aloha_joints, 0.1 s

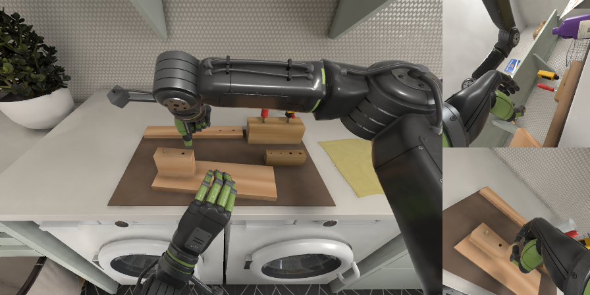R joints 107 6 -87 95 70 -91 85, 470 78 138, 0 -2 -100, 100 5 0, 0, tips 18 35 106, 19 53 108, 7 44 65, -10 41 58, -22 41 53. L joints -20 8 -35 139 -36 -1 -12, 358 6 102, 99 -14 -4, 5 60 -80, 38, tips 15 -20 124, 21 -73 125, 4 -73 125, -12 -74 122, -28 -76 109. Torso joints 459. Base. Head 0 41. Camera 106 1 438, 75 0 -66, 0 -100 0
[-0.354, 0.136, -0.606, 2.425, -0.627, -0.023, -0.215, 0.39, 0.015, -0.020, 0.124, 0.021, -0.073, 0.125, 0.004, -0.073, 0.125, -0.012, -0.074, 0.122, -0.028, -0.076, 0.109, 1.871, 0.101, -1.526, 1.650, 1.227, -1.589, 1.478, 0.00, 0.018, 0.035, 0.106, 0.019, 0.053, 0.108, 0.007, 0.044, 0.065, -0.010, 0.041, 0.058, -0.022, 0.041, 0.053, 0.459, 0.000, 0.000, 0.000, -0.001, 0.719]

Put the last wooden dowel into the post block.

[-0.351, 0.137, -0.607, 2.425, -0.626, -0.024, -0.214, 0.39, 0.015, -0.020, 0.124, 0.021, -0.073, 0.126, 0.004, -0.073, 0.125, -0.012, -0.074, 0.122, -0.028, -0.075, 0.109, 1.858, 0.032, -1.537, 1.606, 1.208, -1.598, 1.521, 0.00, 0.018, 0.039, 0.104, 0.020, 0.049, 0.106, 0.007, 0.044, 0.065, -0.011, 0.041, 0.058, -0.021, 0.041, 0.053, 0.459, 0.000, 0.000, 0.000, -0.004, 0.719]
